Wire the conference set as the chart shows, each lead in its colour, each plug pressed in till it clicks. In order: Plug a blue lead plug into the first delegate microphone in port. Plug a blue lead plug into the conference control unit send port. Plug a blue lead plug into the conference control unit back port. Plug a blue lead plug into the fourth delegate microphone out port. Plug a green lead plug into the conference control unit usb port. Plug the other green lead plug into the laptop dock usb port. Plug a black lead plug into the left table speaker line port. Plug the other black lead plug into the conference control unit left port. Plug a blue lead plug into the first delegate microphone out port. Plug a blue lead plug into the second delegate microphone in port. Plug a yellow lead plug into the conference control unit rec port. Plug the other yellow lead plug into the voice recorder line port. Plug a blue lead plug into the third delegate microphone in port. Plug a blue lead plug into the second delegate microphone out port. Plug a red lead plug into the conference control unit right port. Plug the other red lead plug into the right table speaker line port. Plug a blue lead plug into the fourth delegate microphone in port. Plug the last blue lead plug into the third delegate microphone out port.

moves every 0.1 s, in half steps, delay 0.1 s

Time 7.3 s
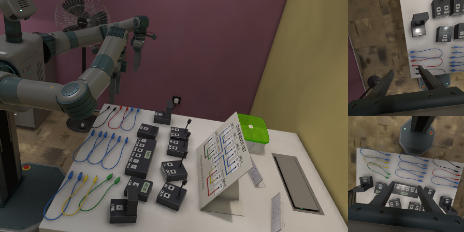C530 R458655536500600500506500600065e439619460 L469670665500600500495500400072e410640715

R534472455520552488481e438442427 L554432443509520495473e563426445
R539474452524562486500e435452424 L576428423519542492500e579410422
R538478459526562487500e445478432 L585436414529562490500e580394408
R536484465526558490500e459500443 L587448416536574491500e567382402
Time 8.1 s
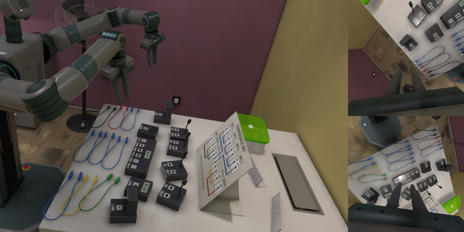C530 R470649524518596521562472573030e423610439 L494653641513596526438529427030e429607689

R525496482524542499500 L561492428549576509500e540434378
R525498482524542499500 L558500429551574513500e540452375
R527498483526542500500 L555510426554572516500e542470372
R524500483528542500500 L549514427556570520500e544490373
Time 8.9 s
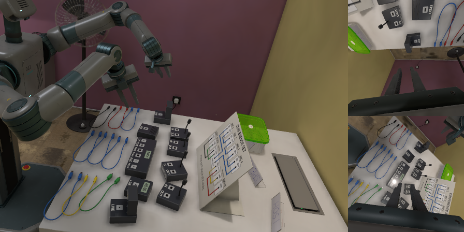C530 R480649518533587537588457522030e414619427 L513656615533572561406527520030e443591647

R506498499510512500500 L507510485513514506500
hold
hold
hold
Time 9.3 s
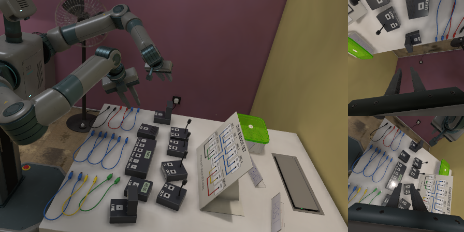C530 R481649517535585539589457513030e413622425 L514658612536568564407521530030e445593639

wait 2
R497498503
R496496505 L495496503
hold
R496496505
L497498503
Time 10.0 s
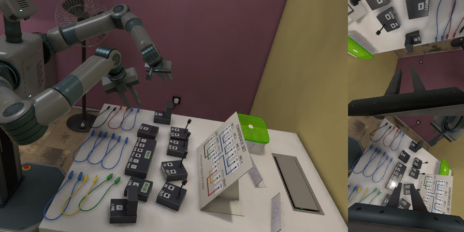C530 R481649517535585540589457513030e413622425 L514658612536568564407521530030e445593640

hold
hold
B499499501
B496495509
B491488524
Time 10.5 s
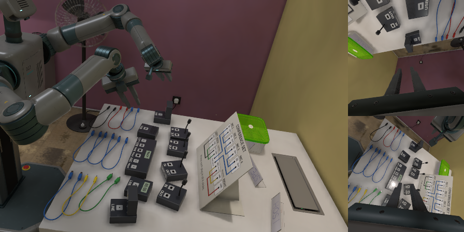C530 R481649518535585540589457513030e413621425 L514658613536568564407521530030e445593640

B484480539
B479473552
B475468562
B473464569
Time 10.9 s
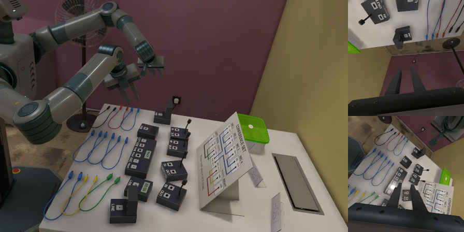C530 R478649528530585544587457524030e421621427 L499658627527568568404521517030e430593644

B472463571
B473463570
B476466565
B479471556
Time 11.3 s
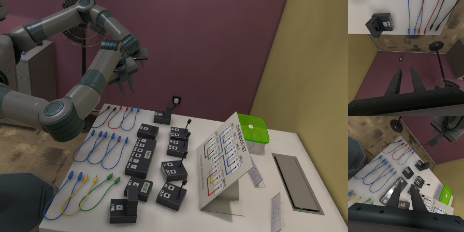C530 R471649544520585549580457542030e436621433 L471658644513568572402521497030e400593647

B483478543
B488486529
B495494513
hold
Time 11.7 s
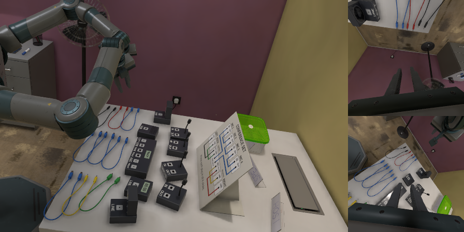C530 R466649552514585551575457551030e445621439 L455658652505568573403521486030e381593646

hold
hold
hold
R498498499502502501500 L498500496503502503500
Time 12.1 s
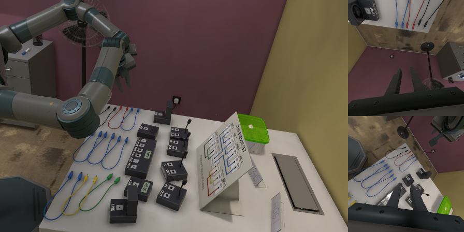C530 R467649552514585551575457551030e446621439 L455658652504568573403521486030e381593646

R502500501505508504500 L506510492505508507500
R513506503512520510500 L524532481513516519500
R523508503523532516500 L538556466519524528500
R533516504531542522500 L545586451522526530500
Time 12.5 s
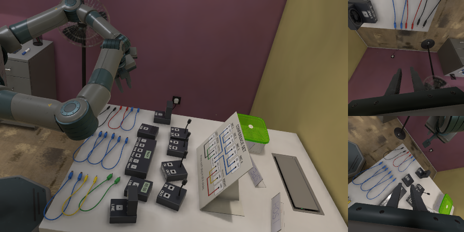C530 R468650552515583554580458543030e445623438 L457661650504565576401515493030e383594644

R537522505536548529500 L545608444520522526500
R538526507536548532500 L536626447512514517500e567590431
R537530512538546533500 L527638455e558598441
R536536516536542532500 L515644466e545600457
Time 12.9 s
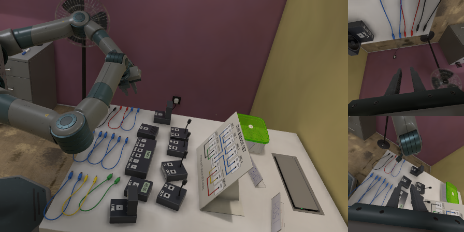C530 R475654553518573565594468510030e443630432 L465681640504557582400500505030e396607631

R533544519535540533500 L507648472e538606466
R535558523535536533500 L502648481e530608473
R534576531532532531500 L499644489e523604475
R534600541525524523500 L498622496
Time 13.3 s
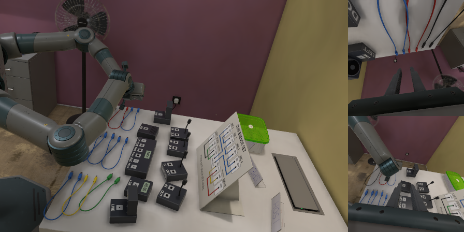C530 R482663557521562575598489482030e442638428 L467708636504557582400499505030e403625624

R529618550514514514500 L499590502
R517630558508506506500e518564541 L497552503
R506632562e521560550
R496624562
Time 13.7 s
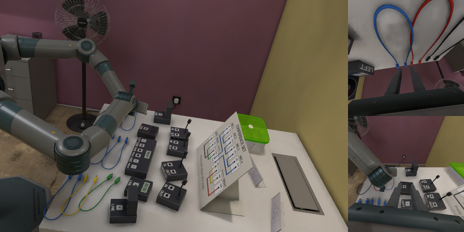C530 R487685565522557579596501473030e443650431 L467723636504557582400499506030e405638622

R491612555
R488588547
R488566537
R491538524 L500496500501500498500
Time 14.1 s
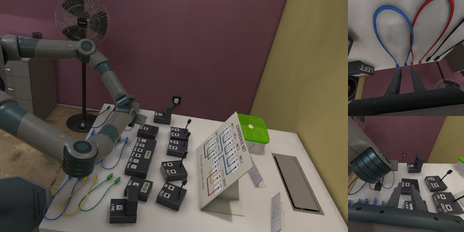C530 R486704575522557579596500473030e446660439 L467723636505557582400500506030e405638622

R493520512
R496504505
hold
hold
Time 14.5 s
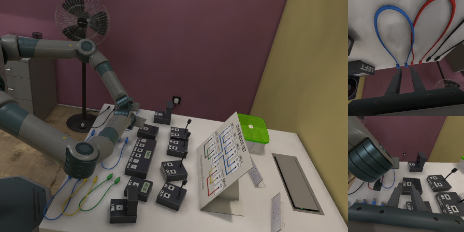C530 R486708577522557579596500473030e446664442 L467723635505557582400500506030e405638621

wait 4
L497498510498500499491
L498498522
L499504543
L502512558e493526531
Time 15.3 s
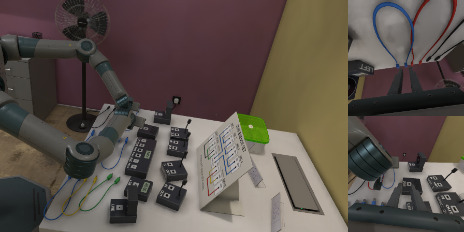C530 R486708577522557579596500473030e447664442 L467723637505557582400500506021e405638623

Re500502503 L501526568500498500500e487542538
L503538567499498502500e487554535
L501544552e491560524
R497500500 L498542537e493554515
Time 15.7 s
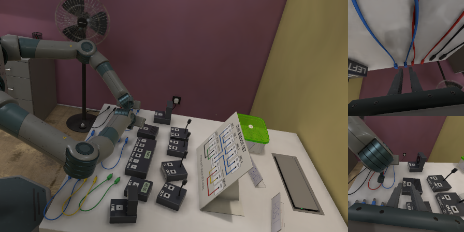C530 R486708577522557579596500473030e446664442 L468727648504558582400500505021e403643629

L498530522e495546509
L497518510e497530503
Le498514499
hold
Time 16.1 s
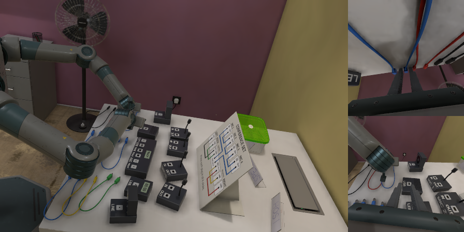C530 R486708577522557579596500473030e446664442 L468733653503558582400500505021e401650632

L499504502
hold
hold
L499504502498500499479
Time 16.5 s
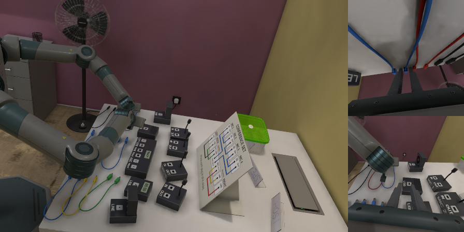C530 R485708577522557579596500473030e446664442 L468733653504557582400500505021e401650632

hold
hold
hold
hold
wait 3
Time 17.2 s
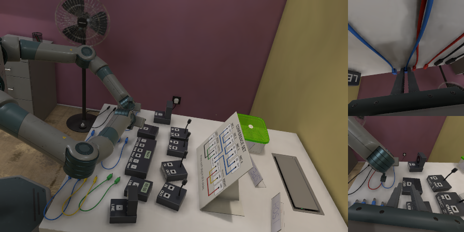C530 R485708577522557579596500473030e446664442 L468733653504558582400500504011e401651632

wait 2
R497496503 L497498503
R497494507 L495486506
R493492531 L489462520500502500500
R489490558 L481438533500506500500
R483494587e525510580 L469432544497520500500
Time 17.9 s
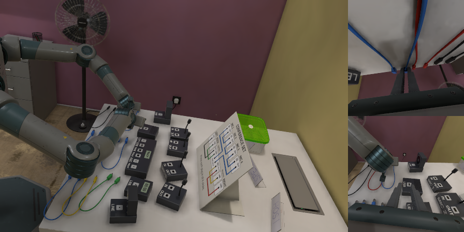C530 R486707579522557579596500473030e447664444 L468731654504558582400500505011e401648634

R480500607e526518601 L461440548494534501500
R478506619498504499500e523524614 L452456541496546502500
R477510623498508499500e517532622 L446468525497552500500e418454614
R475516626500510500500e509538628 L438478504500556500500e411478613
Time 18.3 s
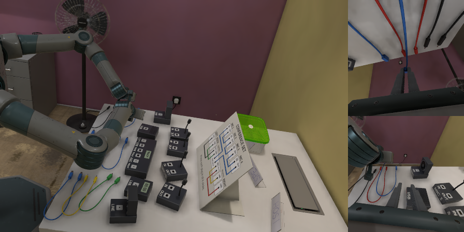C530 R483708596522557579596500473030e451667459 L462721661519559578403501523011e391635651

R472520629500512500500e500542634 L430484484501558498500e404502608
R468526631e491544635 L419494460504552498500e424510580
R467530626501508498500e484542631 L413506439504542498500
R470538607e480538610 L418520423503524500500
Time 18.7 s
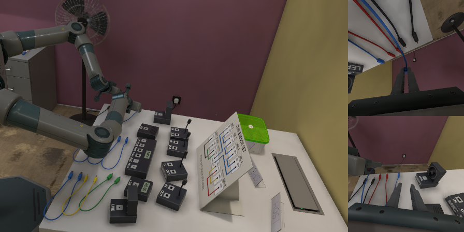C530 R478711619527558577594500467030e452673482 L450718660545559567416501555011e375632670

R474544579 L428530421
R482546550 L449532433
R489546527 L465530451
R493534512 L481520472500500500500
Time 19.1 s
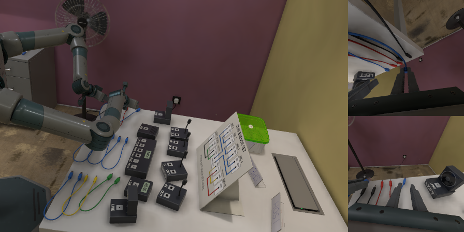C530 R474719635528558577594500465030e449679498 L437722647552558563423501564011e376637670

R496518505
R497506500 L498502496
L500500497
hold
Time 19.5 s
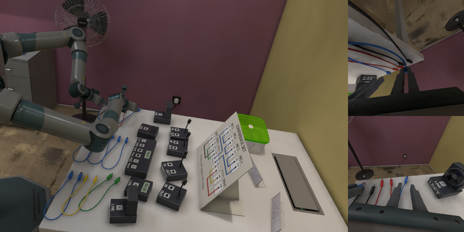C530 R473724637528557577594500465030e447683500 L435725644552558563423501564011e377640669

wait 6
R500498497
L500498497
hold
hold
hold
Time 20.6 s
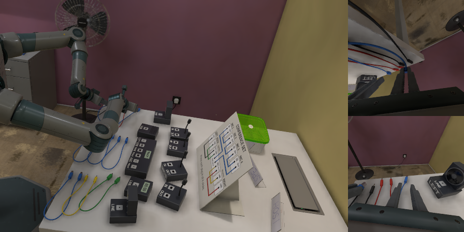C530 R473724637528557577594500465030e447683500 L435725643552558563423500564011e378640668

R501496506500500500491
R503496515
R509502536500504500500
R515512554498510499500
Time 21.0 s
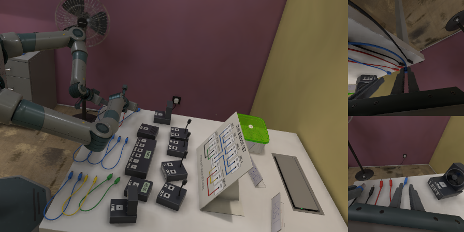C530 R474724639528557577594500465021e447683501 L435725643552558563423500564011e378640668

R519524562500516500500
R519534559500520500500
R517540545500518500500
R512538530
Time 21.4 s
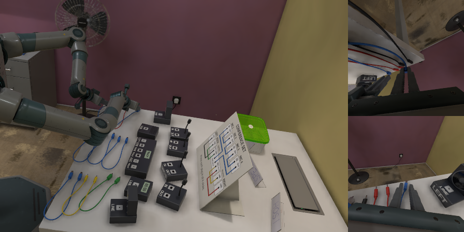C530 R477728649535558574590500457021e443685513 L435725643552558563423501564011e378640668

R507530516501506498500
R503518505
hold
hold
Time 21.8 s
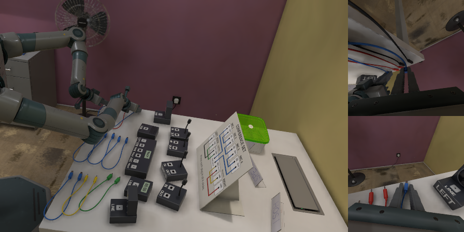C530 R479733653538557573589500454021e438688520 L435725643552558563423501564011e378640668

hold
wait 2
R498504499500500500479
hold
hold
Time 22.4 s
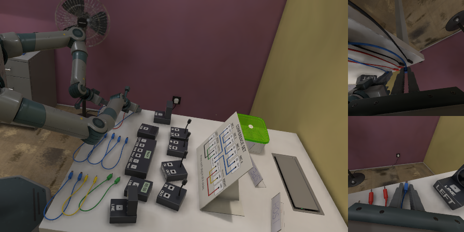C530 R479733653538557573589500453020e438689520 L435725643552558563423501564011e378640668

hold
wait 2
R500496497
R502482494e510480500 L498492499
R508450481 L497464500
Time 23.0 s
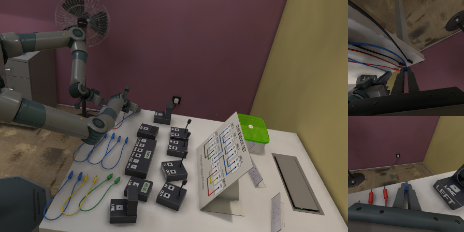C530 R479733653538557573588500453011e438689520 L435725643552558563423501564011e378640668

R515412466 L497430500
R521382442 L496390502497498497500
R528368425500500503500 L493366502491498498500
R526366411503506515500e550426420 L496348505478494492500e427396542
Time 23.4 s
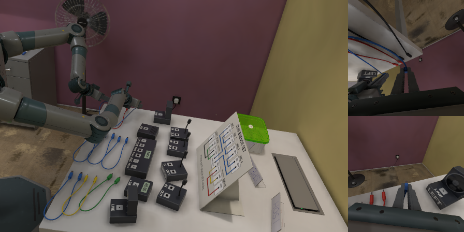C530 R481721648539557573588500453011e444682514 L435716644553558562423501564011e375633670

R520368403506512531500 L496342505462492490500e399400554
R512376396511522550500 L501342506441484483500e375416565
R503386394512532564500 L502346507427480482500
R495402398513540575500 L506360505417474484500
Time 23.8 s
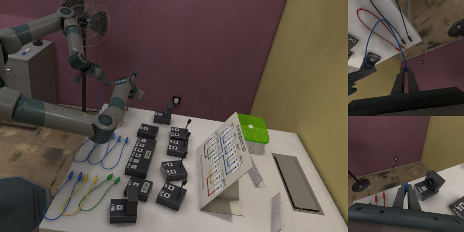C530 R486698631535560572584515447011e452670499 L435689645553567552420518558011e359615679

R487418405511544581500 L509376505414472489500
R481434410510546583500 L512396504414470495500
R476446416507548583500 L516412505416468499500
R471458422504552583500 L516430505419466504500
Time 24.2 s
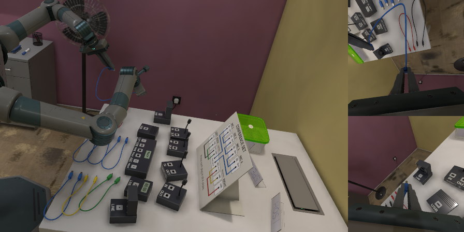C530 R484683614523568570551553432011e454664488 L436666646552583522415546526011e338611688

R467466427500554582500 L516442505423466509500e485514509
R463478431497554583500 L516458505428468516500e499514504
R459486433494554580500 L519470505431468518500
R454498437490556579500 L521486506435470522500
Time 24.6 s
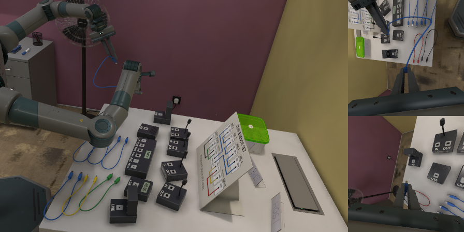C530 R479677601509575566497566425011e455662481 L439655648546588490412544484011e334613691

R450508438487558577500 L522498508441472525500
R447522441483558574500 L524516509449476525500
R445534445480556572500 L524528509455478523500
R444548452481552565500 L524542509465482521500
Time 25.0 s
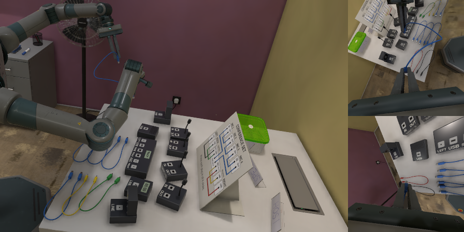C530 R471678590495579560444548433011e454663476 L443654649537586464412519456011e338618691

R448554460481544555500 L521546509475486515500
R459544472487532538500 L515540507487492510500e522524495
R474530481492518522500 L507526503495496503500e513514497
R488512490495508509500 Le507506498
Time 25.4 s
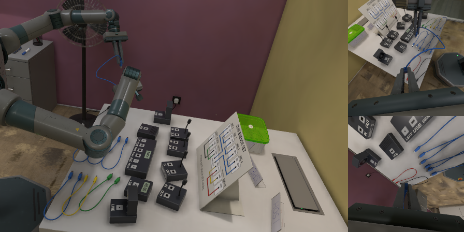C530 R462686583483582555415516450011e453668472 L447662651531582452416501447011e343624690

R494504495497502503500 L498504499500500500500
L498500499
hold
hold
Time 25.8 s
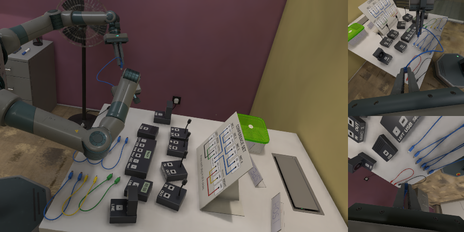C530 R460688582481582554413512452011e453669471 L448664651531582452416500446011e343624690

R498498499
B501501498
B506505490
B513512476
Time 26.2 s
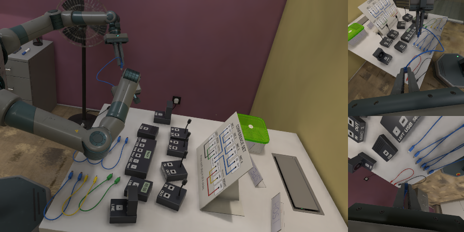C530 R460688582482582554413512452011e453669471 L448664651531582452416500446011e343624690

B521519461
B529525448
B535529439
B538531432
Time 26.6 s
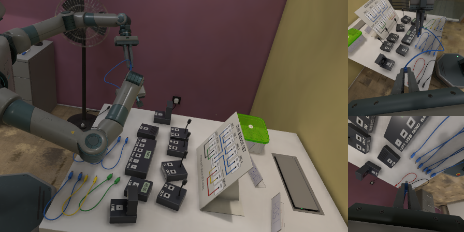C530 R470688575488582556408512462011e450669466 L465664646526582449410501456011e365625695

B540533427
B541534426
B540533428
B537530434
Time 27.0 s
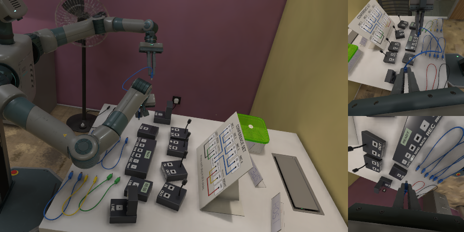C530 R487688560499582557402512482011e445669457 L497664630514582444403500476011e409624699

B532526442
B525521453
B518515466
B510509481
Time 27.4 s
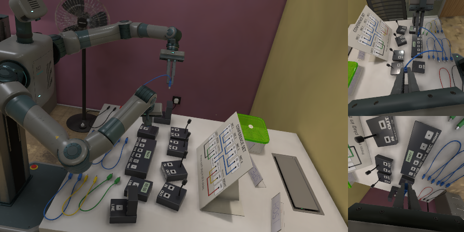C530 R498688544509582556401511499011e438669450 L520664611504582443400500493011e446624695

hold
hold
hold
hold
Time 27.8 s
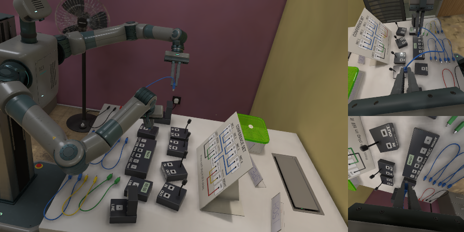C530 R499688541511582556401512503011e437669449 L524664607503582443400500496011e452624694

hold
hold
hold
hold
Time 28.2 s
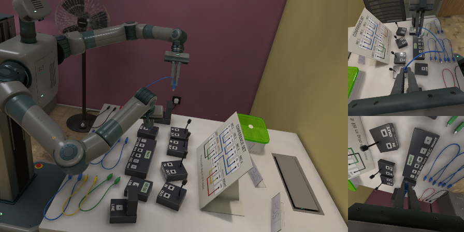C530 R500688541511582556401512503011e437669449 L524664607503582443400500496011e453624693

L498498499
R493506499500502503500 L500504500
R487518500502506507500 L503514500
R473546501501512514500 L506534499
